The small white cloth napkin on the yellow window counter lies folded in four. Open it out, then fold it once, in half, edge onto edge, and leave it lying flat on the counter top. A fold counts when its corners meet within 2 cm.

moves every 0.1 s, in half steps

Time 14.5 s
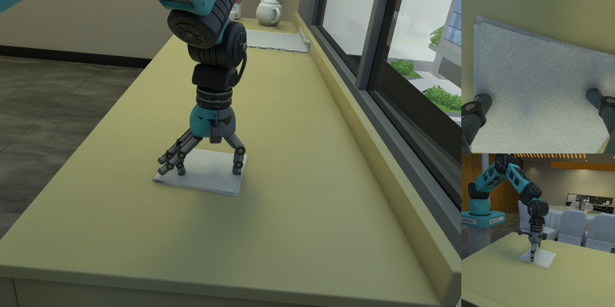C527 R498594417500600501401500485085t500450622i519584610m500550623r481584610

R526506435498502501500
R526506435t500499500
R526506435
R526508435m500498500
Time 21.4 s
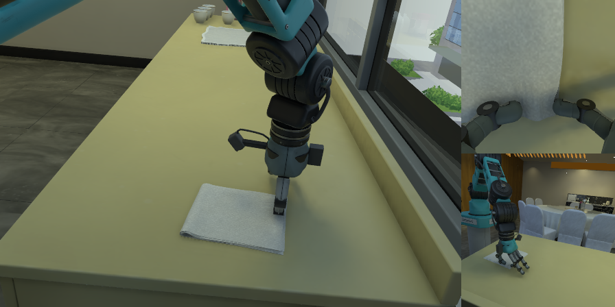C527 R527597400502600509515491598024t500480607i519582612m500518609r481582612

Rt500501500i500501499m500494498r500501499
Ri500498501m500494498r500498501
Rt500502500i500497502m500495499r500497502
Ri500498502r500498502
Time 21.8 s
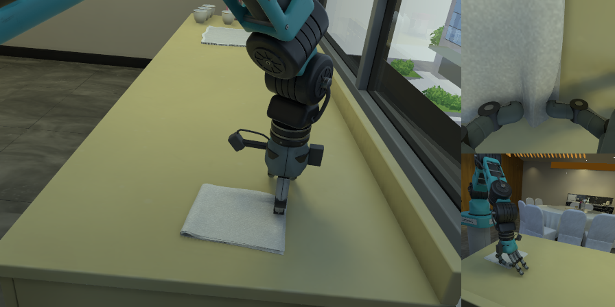C527 R527597400502600509515491598016t500481606i519577616m500512607r481577616

Rm500498500
Ri500502498r500502498
Rt500501501i500503498m500500501r500503498
hold
Rt500502501i500501499m500499501r500501499
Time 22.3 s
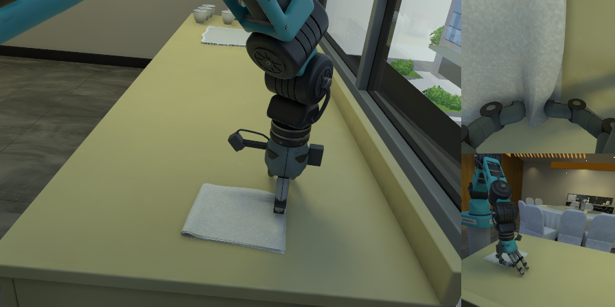C527 R527597400502600509515491598014t500482607i519580614m500511608r481580614

R499502498503500501500t500503500i500501499m500495499r500501499
R498500496504500500500t500504499i500498501m500493497r500498501
R500500496504500500500t500504499i500494504m500494497r500494504
R500500496504500500500t500504499m500495498
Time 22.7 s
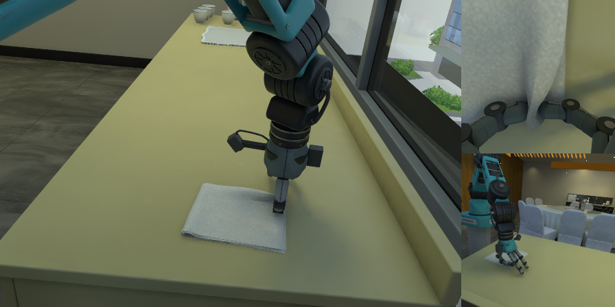C527 R527597400502599512515488598005t500486606i519578615m500506606r481578615

R500500496i500494504r500494504
R500500496502500499500t500503500i500494503m500497500r500494503
R500498496502500499500t500503500i500495503m500497500r500495503
R500498496t500504499i500495502r500495502
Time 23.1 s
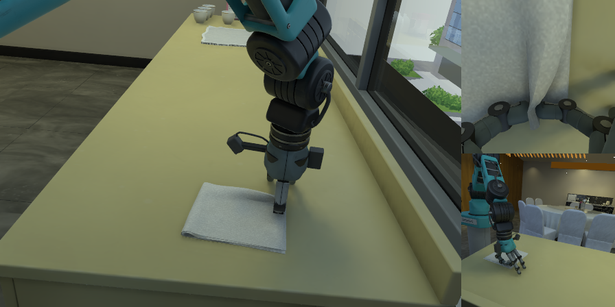C527 R527597399502599513515487598001t500488606i519571619m500504607r481571619

R500500496t500504499i500496502m500496498r500496502
Rm500495498
R501500497i500497501r500497501
R499498498t500503499
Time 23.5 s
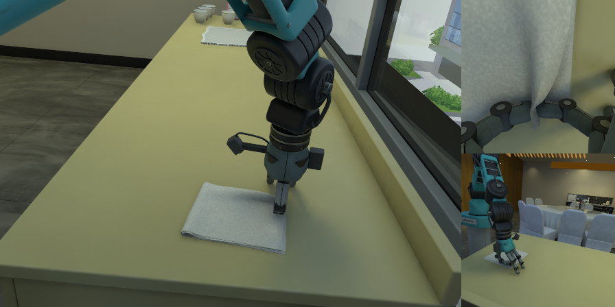C527 R527597398502599513515486598000t500490606i519567621m500504608r481567621

R499492498m500494497
R498484501t500504499
R498478501
R494474501
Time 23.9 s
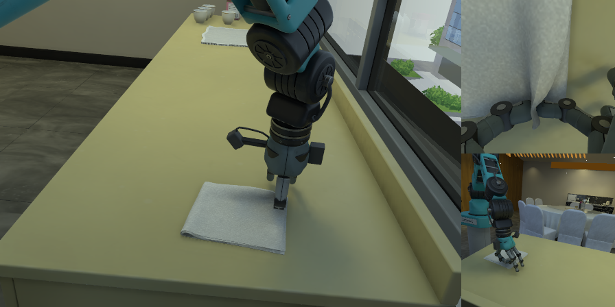C527 R527594398502599513515486598000t500490607i519565622m500504608r481565622

R492474502
R492478502
R496488500
hold
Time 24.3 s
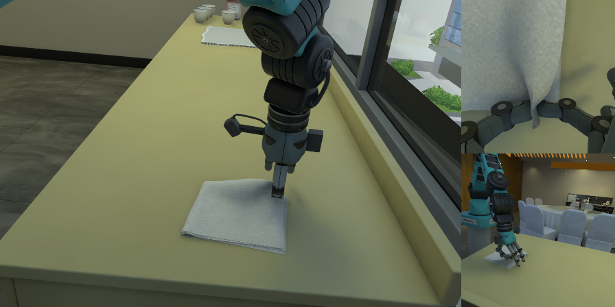C527 R525590398502599513515486598000t500490607i519565622m500504608r481565622

R500500500
hold
R498496501
R490476503
R480454504
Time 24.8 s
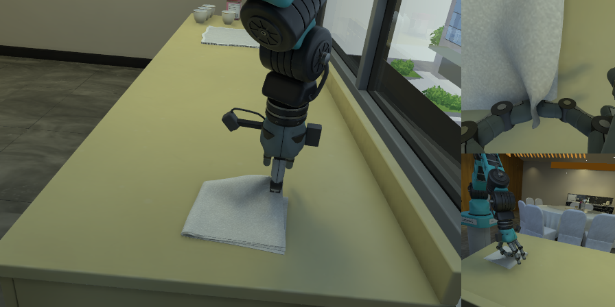C527 R524586399502599514515486598000t500490607i519565622m500504608r481565622

R464440506
R452436508
R441438510499500494500
R432446513495502487500
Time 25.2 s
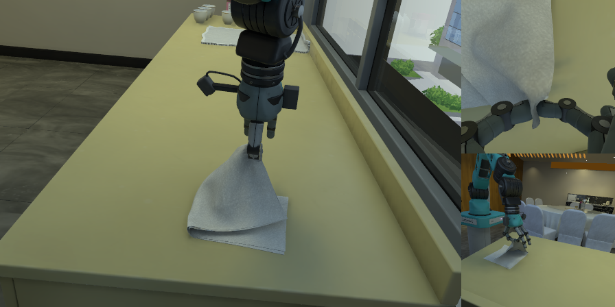C527 R513573400506599513515486598000t500490607i519565622m500504608r481565622

R424458515495502482500
R419470515495500482500
R417484516496500484500
R416498517494500485500
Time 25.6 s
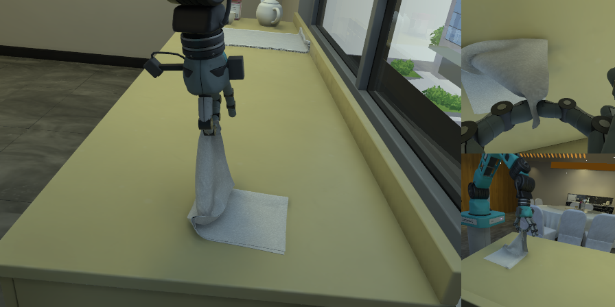C527 R496568403518598510514488598000t500490607i519565622m500504608r481565622

R415514515493500483500
R416526514495500482500
R424540515495500482500
R430552514496500484500
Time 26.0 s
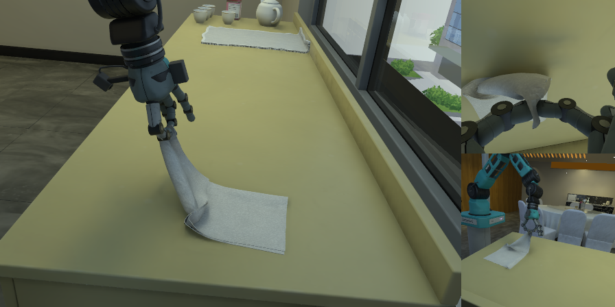C527 R479574406530595506512490599000t500490607i519565622m500504608r481565622

R438562511496500484500
R448566508495502482500
R458564507495502482500
R469556506496500484500
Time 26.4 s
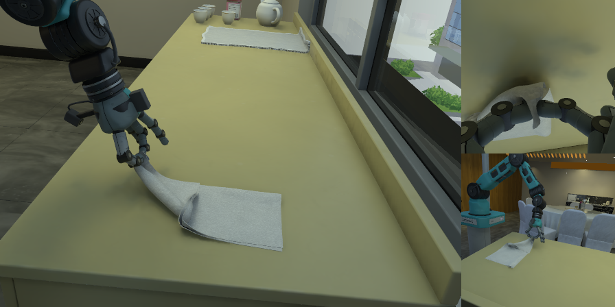C527 R469588408542591502512492599000t500490607i519565622m500504608r481565622

R478544505498500488500
R484534504497500490500
R492520502
hold
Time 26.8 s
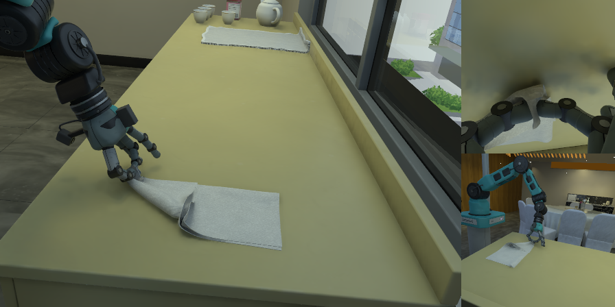C527 R466594409547588500512493599000t500490607i519565622m500504608r481565622

hold
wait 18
Rt500503499i500502500m500495497r500502500
Rt500498500i500509496m500502499r500509496
Rt500492501i500512493m500511500r500512493
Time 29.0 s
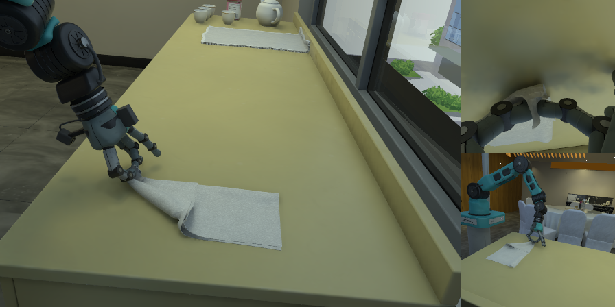C527 R466594409547588500512493599001t500489607i519570620m500505608r481570620

Rt500490501i500514491m500514501r500514491
Ri500511492r500511492
Ri500509493r500509493
Ri500506495r500506495
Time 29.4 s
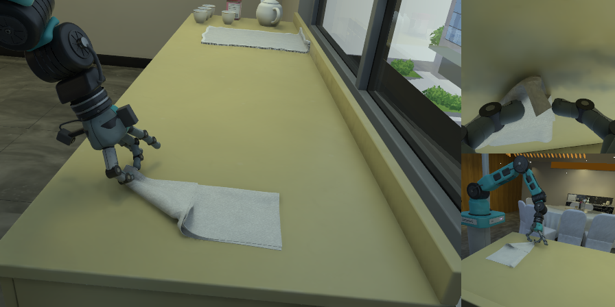C527 R466594409547588500512493599022t500481608i519583611m500518609r481583611

hold
hold
hold
R500494500504506503500
R500484500509516511500
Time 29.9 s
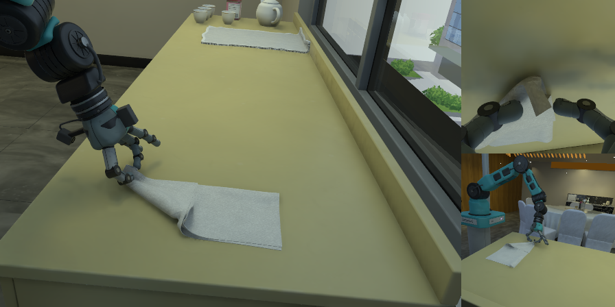C527 R466593409547588501513492599024t500480608i519586609m500518609r481586609

R504472500511524517500
R512464498511528519500
R529466498512530521500
R553476496512530521500
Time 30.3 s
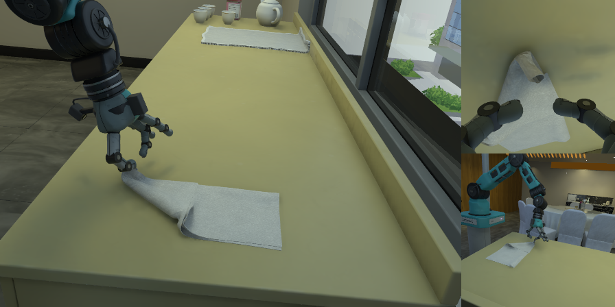C527 R469587408534594500534488593024t500480608i519586609m500518609r481586609

R571490495509530520500
R579502495508530518500
R577510494508530518500
R566516496506530519500
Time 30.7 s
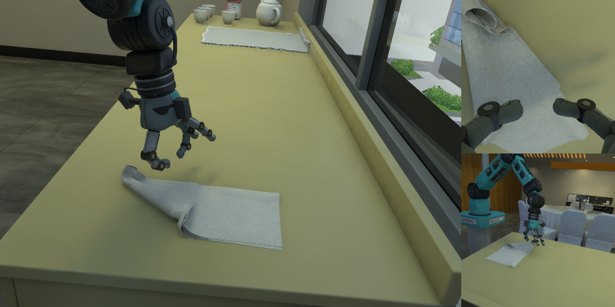C527 R484586407520598500556488582024t500480608i519586609m500518609r481586609

R551520497504530520500
R536524499504530520500
R522526499503530519500
R511524499502526517500
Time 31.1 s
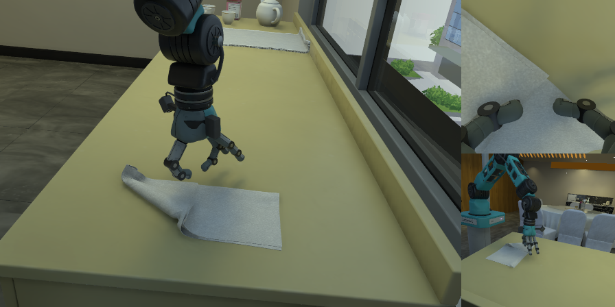C527 R492591407506600500574496567024t500480608i519586609m500518609r481586609

R504522498501520513500
R500518500
R498512501
hold
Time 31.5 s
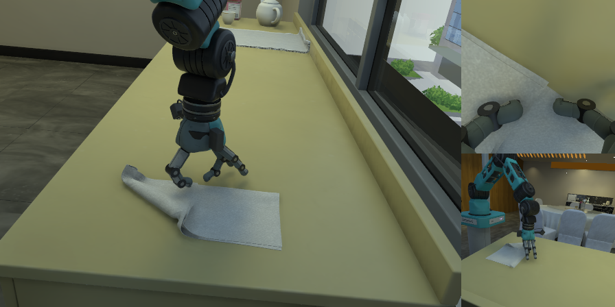C527 R492595407500600500580500561024t500480608i519586609m500518609r481586609

hold
R495502503
R489506504
R487508505
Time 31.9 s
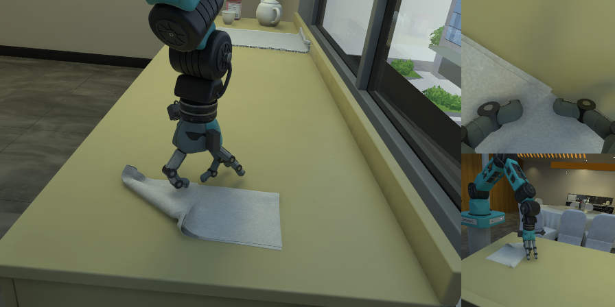C527 R491596408500600500579500561024t500480608i519586609m500518609r481586609

R489510504
R493510504
R496512502t500502500m500498500
R497508499499502503500
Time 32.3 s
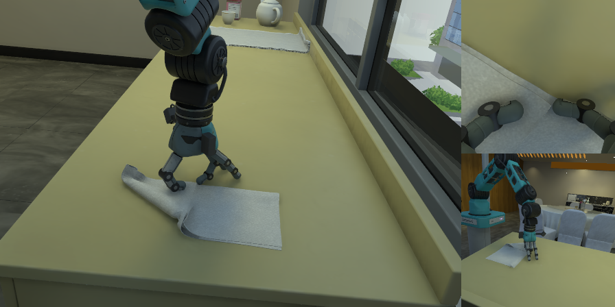C527 R489598408500600500580500561022t500481607i519586609m500518609r481586609

R496504497497502504500t500503500
R496504497t500500501m500499500
R496504497t500502499i500498502m500496498r500498502
R495504496t500504499i500496504m500493497r500496504
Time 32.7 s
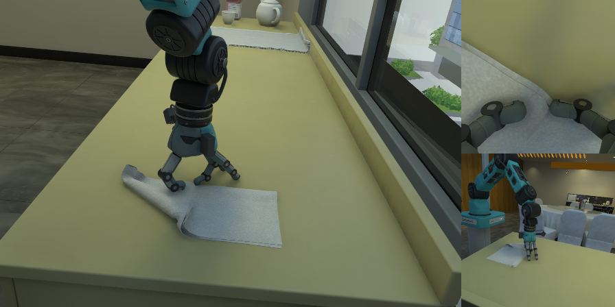C527 R489598408499600499580502560017t500483606i519586608m500515608r481586608

Ri500495504r500495504
R496502497m500495499
Rt500503500i500495504m500497500r500495504
Rt500503499i500495504m500497500r500495504
Ri500495504r500495504
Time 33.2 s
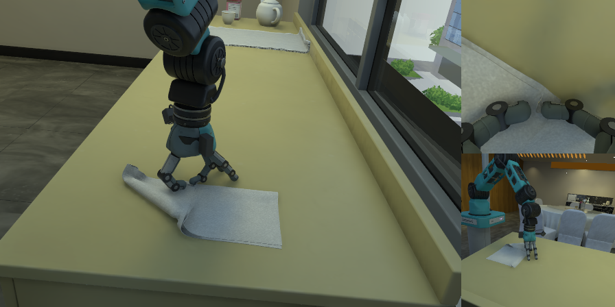C527 R489598408499600500580501560006t500487606i519584610m500508606r481584610

Rt500502500m500499501
Rt500501501i500495504m500501502r500495504
Rt500502500m500499500
R498502496500498500500t500504500i500495504m500496499r500495504
R498502496503498496500t500504499i500495504m500495498
R496502497503500496500i500495504r500495504
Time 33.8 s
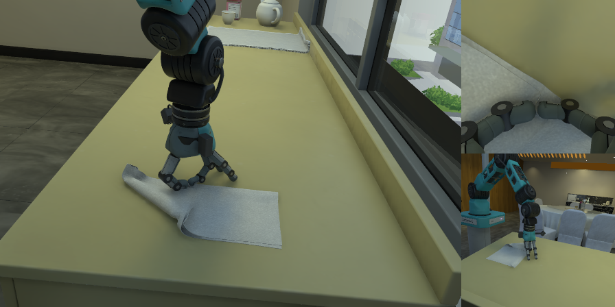C527 R489598407501600501580499561000t500491606i519582612m500505606r481582612

R496500497501500497500t500503499i500495504m500496499r500495504
R496500497i500495504r500495504
R496500497502500499500t500503499i500495504r500494504
R496500497i500494504
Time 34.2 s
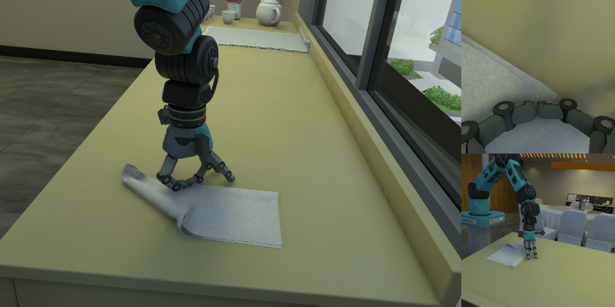C527 R488598407503600502580496560000t500492606i519580614m500505607r481579614

R496502497t500504499m500496498r500494504
Rr500494504
R499500498i500494504
R499494498m500495498
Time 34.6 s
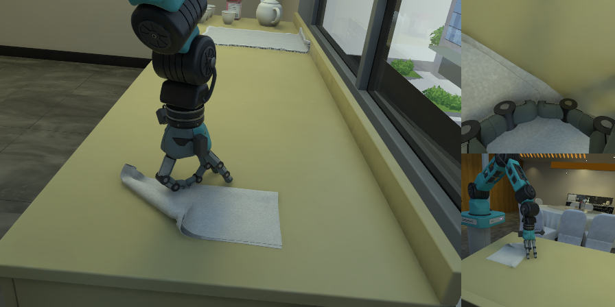C527 R487597407503600503580495560000t500492607i519577616m500505607r481577616

R498486496r500494503
R495478496r500495503
R495476496t500504498i500498501r500496502
R496484497m500494497r500496502
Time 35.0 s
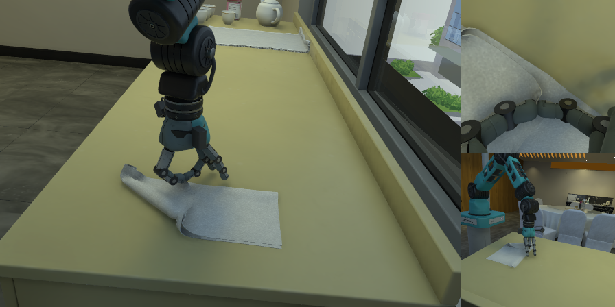C527 R487593406503600503580496560000t500493607i519572619m500505608r481570620

hold
Ri500498501r500497501
Rr500497501
R500496500i500498501
R493482495501500497500
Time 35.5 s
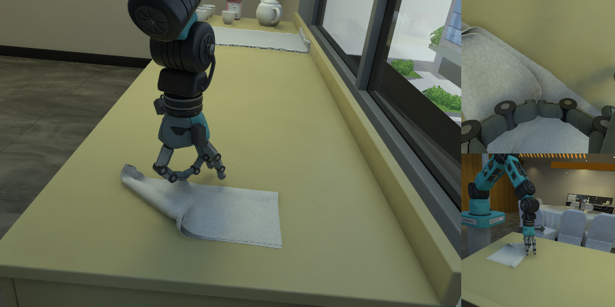C527 R486593406503600502580496560000t500493607i519570620m500505608r481565622

R483468486503500496500i500498501
R470460478504500495500
R461462471504502495500
R454472466502502495500
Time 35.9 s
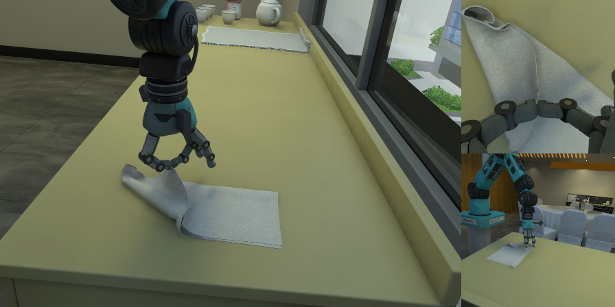C527 R481585401506600505580492560000t500493607i519568621m500505608r481565622

R452484463502500495500
R448498460504500495500
R448508460504500495500
R449516462503500496500
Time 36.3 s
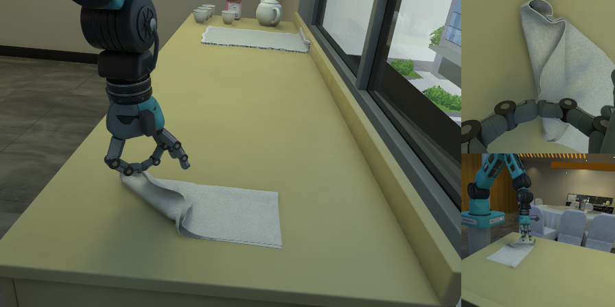C527 R470584393510599508580488559000t500493607i519568621m500505608r481565622

R450520464504500495500
R452526463503502494500
R455528468502502495500
R462528473503500496500
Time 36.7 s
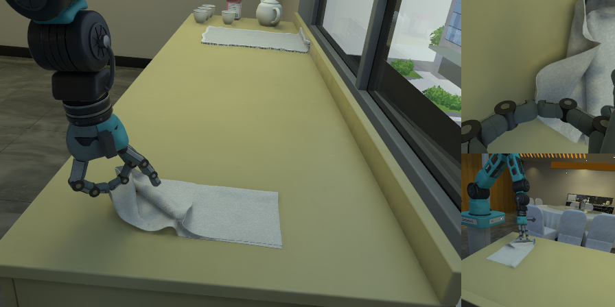C527 R460589385514599510580483558000t500493607i519568621m500505608r481565622

R471524477504500495500
R480520484
R485516490503500496500
R493510495
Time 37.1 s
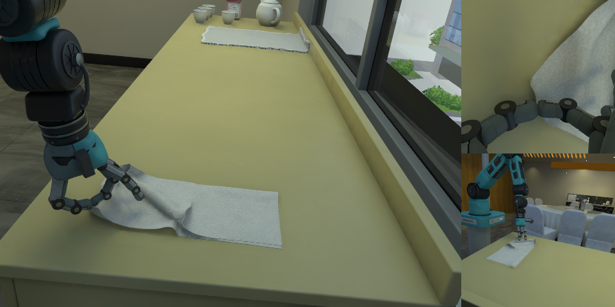C527 R455593382517598512579479558000t500493607i519568621m500505608r481565622

R496504497500500500500
hold
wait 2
Rt500502499i500502499m500497498r500503499
Rt500495500i500509494m500505500r500512494
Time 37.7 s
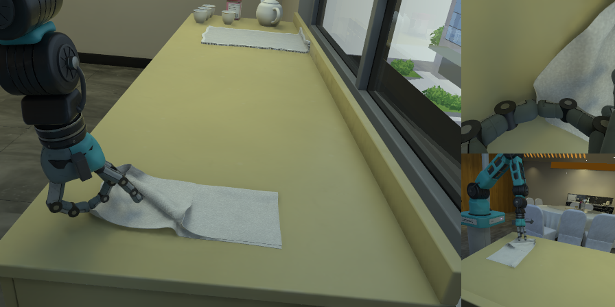C527 R455594381517598512579479558000t500492607i519569621m500505608r481567621

Rt500489501i500511493m500512501r500515491
Rt500487501i500514490m500513501r500517489
Rt500490501i500512491m500510501r500510492
Rr500507494
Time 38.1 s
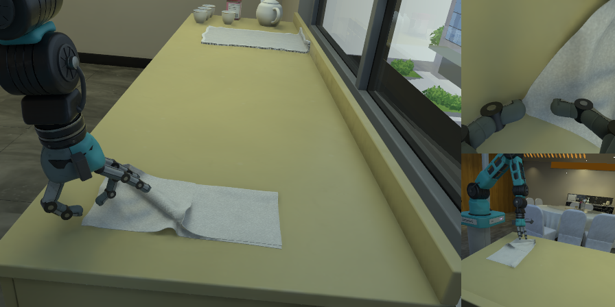C527 R455594381517598512579479558021t500481608i519584610m500517609r481584610

Rt500498500
hold
hold
hold
R499490498498500501500
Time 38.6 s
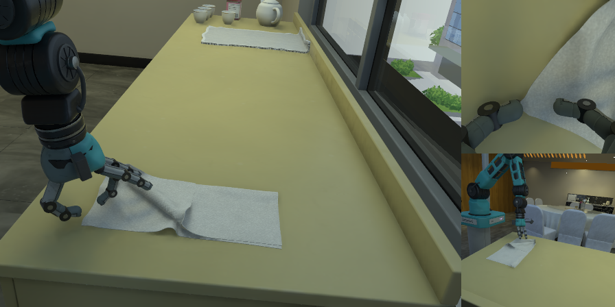C527 R455594381517598512579480558024t500480608i519586608m500519609r481586608

R496478497497500504500
R505466504497500506500
R517462514495500507500
R539470529494500506500
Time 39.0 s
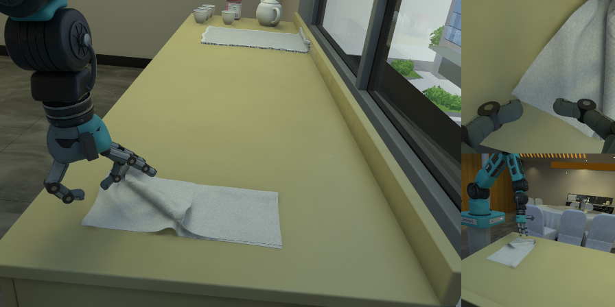C527 R457587383512599509580485558024t500480608i519586608m500519609r481586608

R557484546496500505500
R569496555497498506500
R572500556497498506500
R572504556496500505500
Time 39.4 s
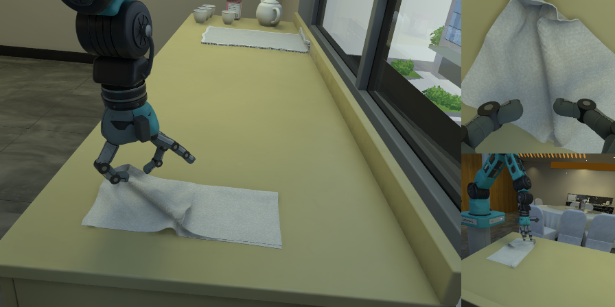C527 R471586395508599506580490560024t500480608i519586608m500519609r481586608

R572506556496500505500
R568510554497500506500
R565512551497500506500
R553516542497498506500
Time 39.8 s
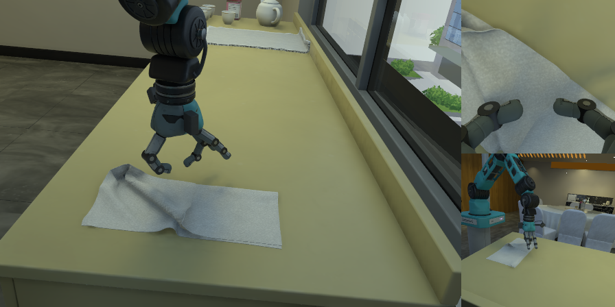C527 R486588406504600503580495560024t500480608i519586608m500519609r481586608

R540522531496500505500
R524526519496500505500
R512526509497500504500
R504522503499500503500
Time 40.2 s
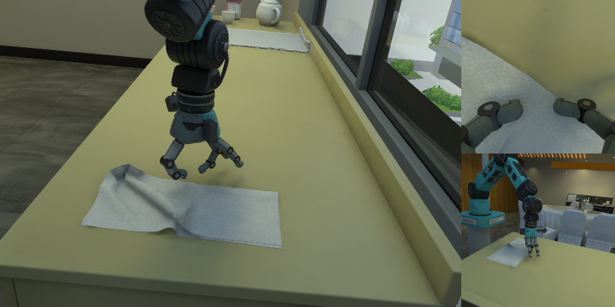C527 R490593409500600500580500560024t500480608i519586608m500519609r481586608

R498518501
R498512501
hold
hold
hold
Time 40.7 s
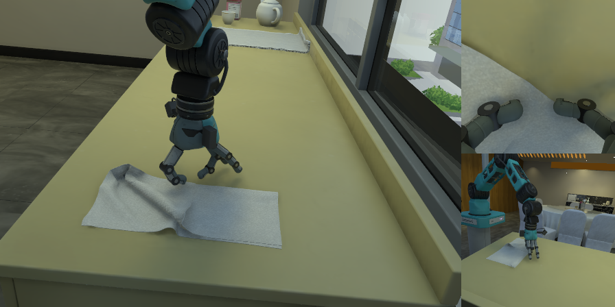C527 R490595409500600500580500560024t500480608i519586608m500519609r481586608

R498506496
R496510493
R497514495
R499514498t500502500m500498500
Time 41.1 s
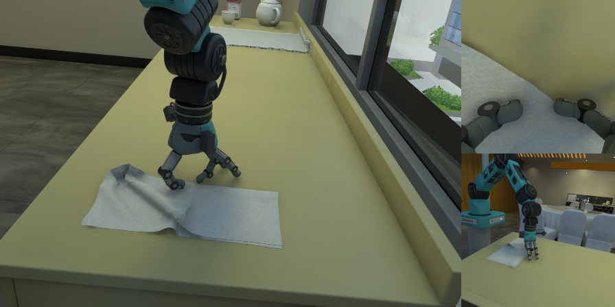C527 R489598409500600500580500560024t500480608i519586608m500519609r481586608

R499510498498500501500
R496504497497500504500t500502500
R496504497t500500501m500499500
R496504497t500502500i500498502m500496499r500499501
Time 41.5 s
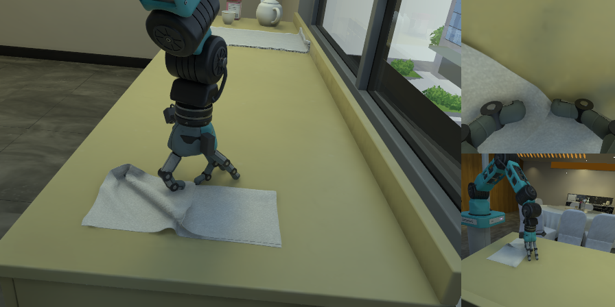C527 R489598408499600499580502560019t500482607i519587608m500516608r481586608

R495504496t500503498i500495504m500493497r500497503
R495502496t500503499r500495504
Rt500503499i500495504m500495498
Rt500503500i500495504r500495504
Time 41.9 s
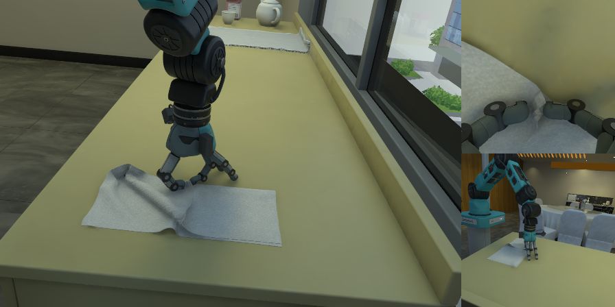C527 R488598408499600499580501560009t500486606i519585609m500510606r481584610

Rt500503500i500495504m500497500r500495504
Rt500503499
Rt500503500i500495504r500495504
R497502499502500499500t500503500i500495504m500497500r500495504
R496500497503498496500t500503500m500497500
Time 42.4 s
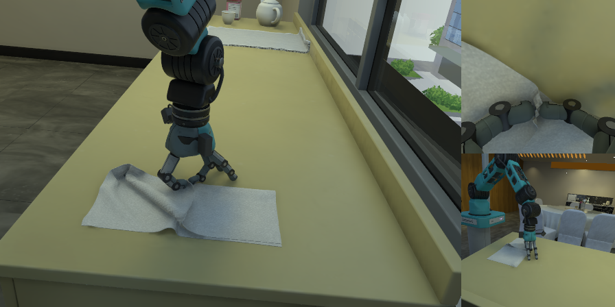C527 R488598408500600501580499560003t500489606i519583611m500507606r481583611

R495500496503498496500t500503499i500495504m500496499r500495504
R496500497501500497500t500503499i500495504r500495504
R497498499t500503499i500495504m500497499r500494504
R496500497500500500500t500503499i500494504
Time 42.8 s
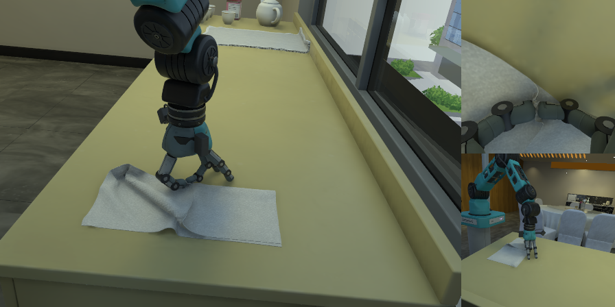C527 R488597407503600502580497560000t500491606i519579614m500505606r481578615

Rt500503499r500494504
R498502496500500500500i500494504m500496499r500494504
R498502496t500503499
R496500497i500494504
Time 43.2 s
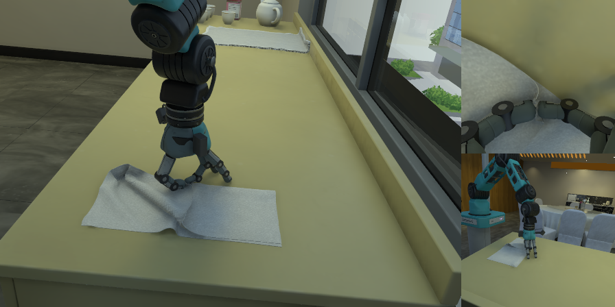C527 R487597407503600503580496560000t500491607i519577616m500505607r481576616

R499494498t500504498r500494503
R500488500i500494503m500495498r500494503
R496480502i500495503r500494503
R493476504i500496502r500495503
